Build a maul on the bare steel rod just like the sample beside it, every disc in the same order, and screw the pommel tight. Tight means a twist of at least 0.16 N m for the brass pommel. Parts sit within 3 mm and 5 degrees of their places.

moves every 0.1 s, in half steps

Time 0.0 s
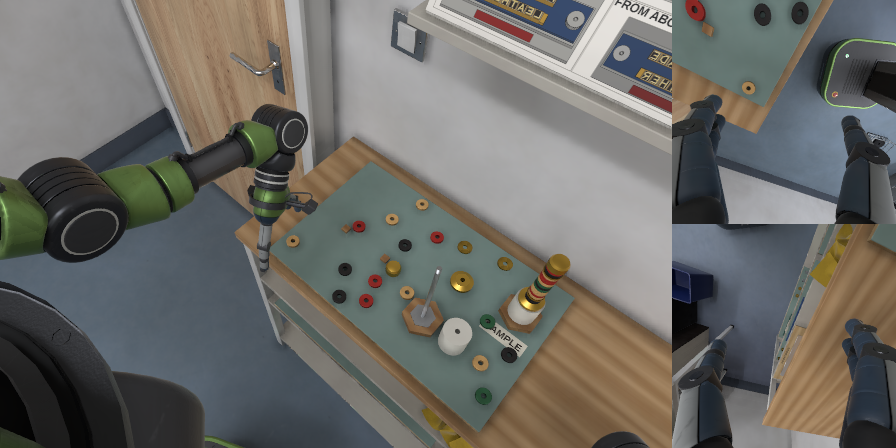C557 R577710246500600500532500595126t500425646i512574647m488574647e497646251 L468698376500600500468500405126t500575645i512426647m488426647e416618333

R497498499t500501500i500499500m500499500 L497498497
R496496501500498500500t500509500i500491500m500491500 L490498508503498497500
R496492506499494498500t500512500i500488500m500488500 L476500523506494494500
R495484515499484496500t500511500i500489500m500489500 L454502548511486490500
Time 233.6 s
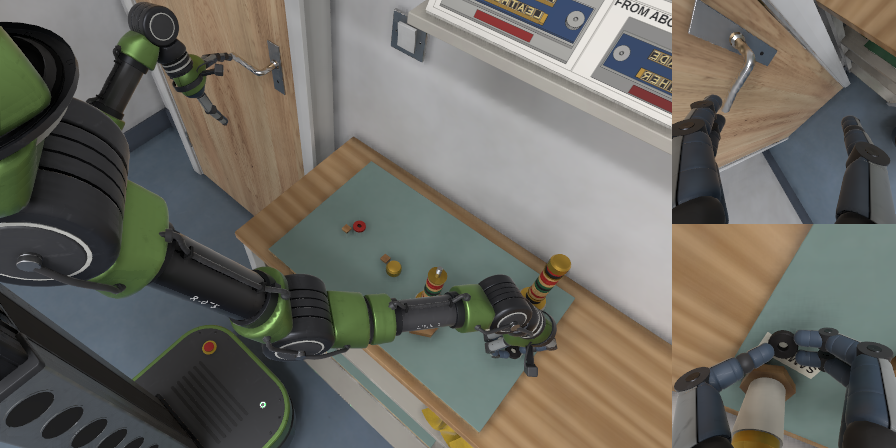C557 R586733327506600500400506507020t500481628i512518631m488518630e482659314 L430686470537576554497559419126t500575645i512426647m488426647e365668390

R466384516500510500500
R450376526500516500500
R439372532500520500500
R432374535499522503500
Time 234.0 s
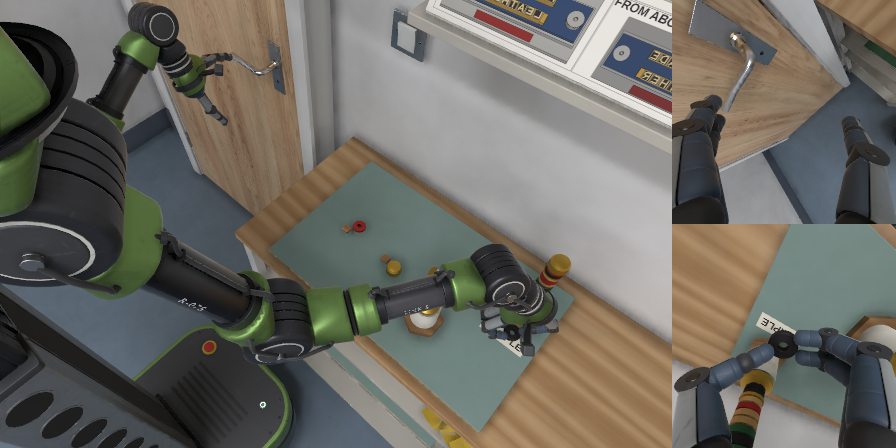C557 R579714331506600499401506514020t500481628i512518631m488518630e474662314 L430686470537576554497559419126t500575645i512426647m488426647e365668390

R427378539499524503500
R423380540501524502500
R420384543500526500500
R417388547500526500500
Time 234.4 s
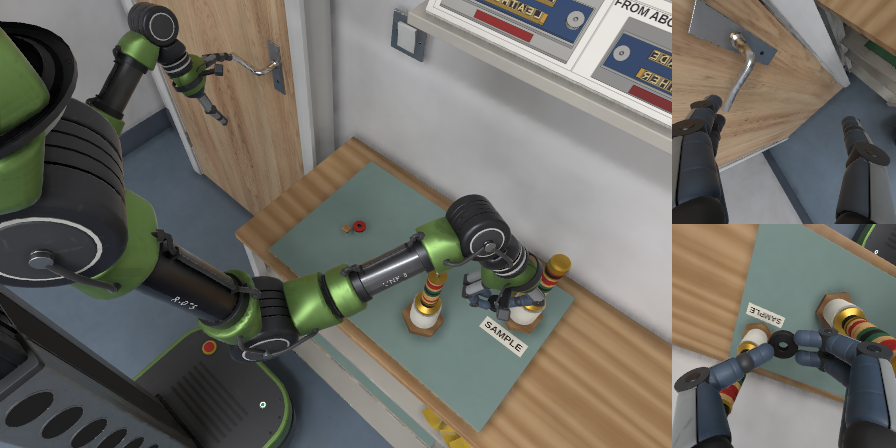C557 R567694337506600499404506527020t500481628i512518631m488518630e468664316 L430686471537576554497559419126t500575645i512426647m488426647e365668390

R410396551498526501500
R407408554497526499500
R407422556497524499500
R420444550499522498500
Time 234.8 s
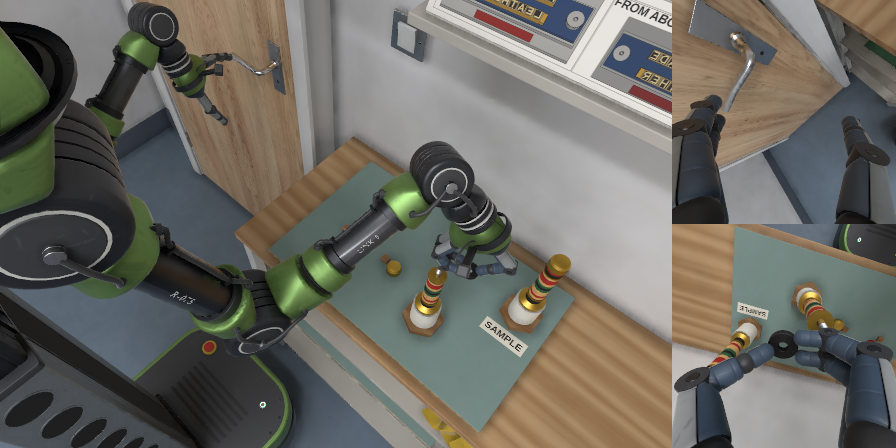C557 R554680344507600497408508539020t500481629i512518631m488518630e464665319 L430686471537576554497559419126t500575645i512426647m488426647e365668390

R439466539499516498500
R459488523500512500500
R479502512498506501500
R491510503
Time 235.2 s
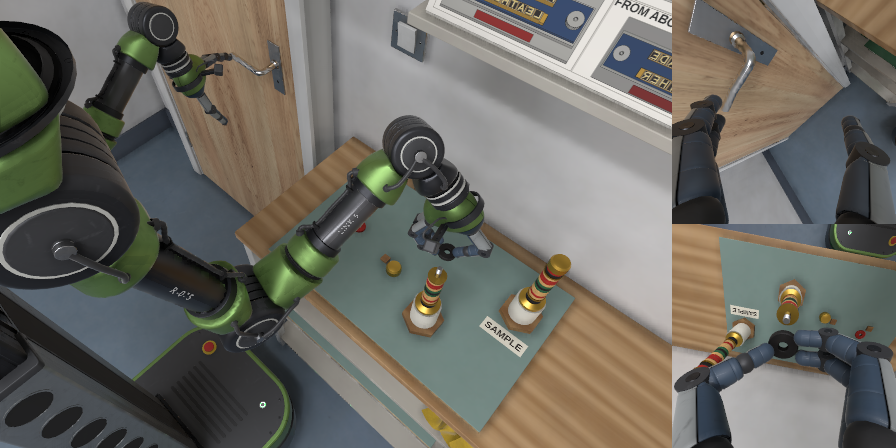C557 R544675351508600496413509548020t500481628i512518631m488518630e462665321 L430686471537576554497559419126t500575645i512426647m488426647e365668390

R498510501
hold
R500504500
R497502499
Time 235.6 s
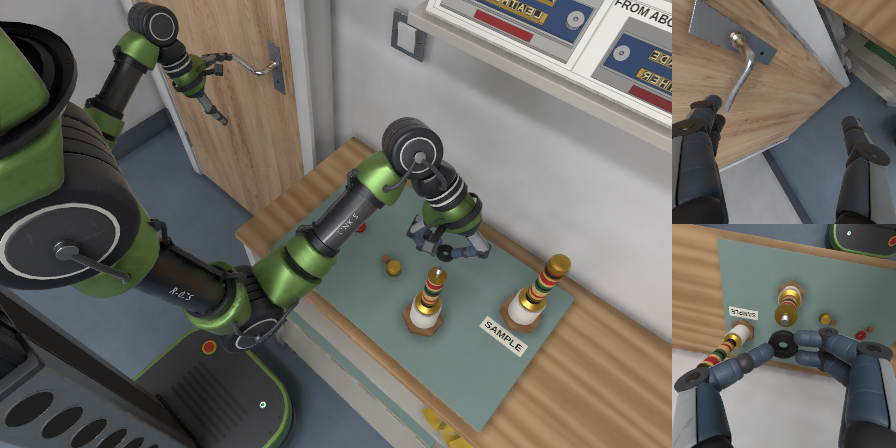C557 R544676351508600495413509548020t500481628i512518631m488518630e462665321 L430686471537576554497559419126t500575645i512426647m488426647e365668390

hold
hold
hold
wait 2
R494512489
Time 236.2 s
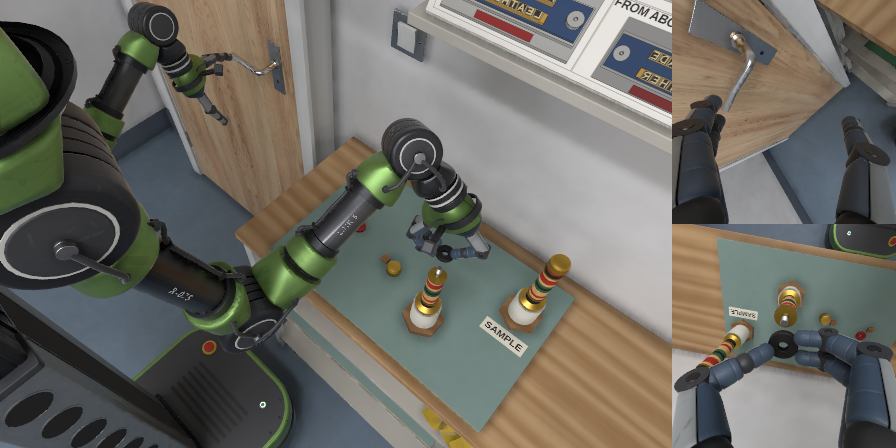C557 R544677351508600495413509548020t500481628i512518631m488518630e461665321 L430686471537576554497559419126t500575645i512426647m488426647e365668390

R491526480
R491534480
R493530487
R496524495
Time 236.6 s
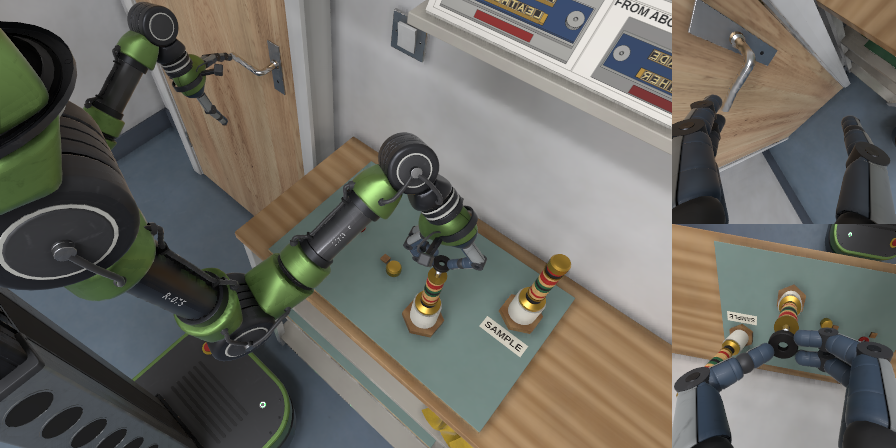C557 R543682348508600496413509548020t500481629i512518631m488518630e458666318 L430686471537576554497559419126t500575645i512426647m488426647e365668390

R497522499502500499500
R497522497511500494500
R496522495519500489500
R496524495519500489500
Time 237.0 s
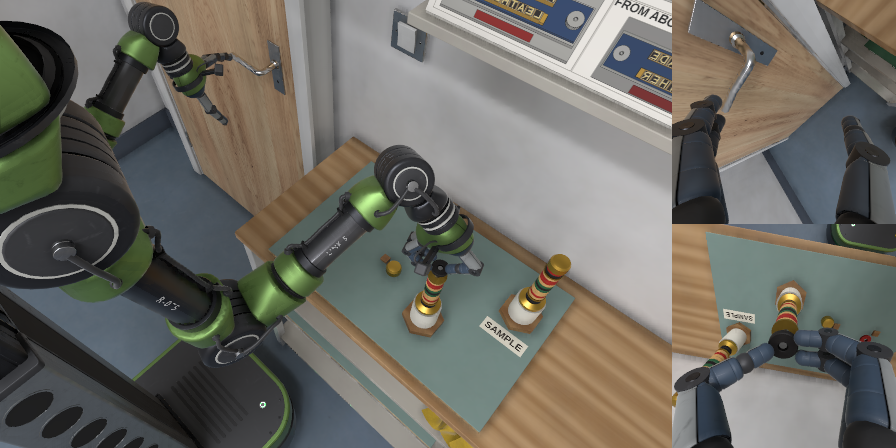C557 R543685348511599502413509548020t500481629i512518631m488518630e455667316 L430686471537576554497559419126t500575645i512426647m488426647e365668390

R496526495
R497520497
R497512499
hold
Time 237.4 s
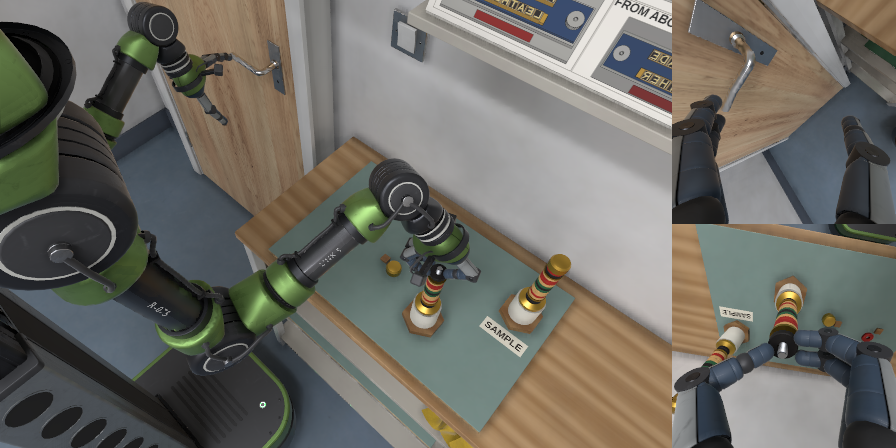C557 R543689348513599505413509549020t500481629i512518631m488518630e451668313 L430686471537576554497559419126t500575645i512426647m488426647e365668390

hold
hold
hold
R500504500489500506500
R501510502481500511500t500507497i500493497m500494498
